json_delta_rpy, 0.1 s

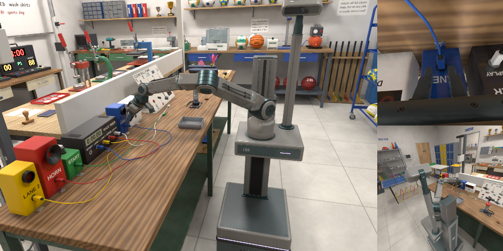R 207 -726 85, -1 -57 -82, 100 0 -1, 25. Base. Camera 1436 -23 618, -89 -25 -39, -26 97 -4

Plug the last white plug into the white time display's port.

{"arm": {"position": {"x": -18.5, "y": 4.2, "z": 2.9}, "rotation": {"roll": -0.1, "pitch": 0.0, "yaw": -3.1}}}
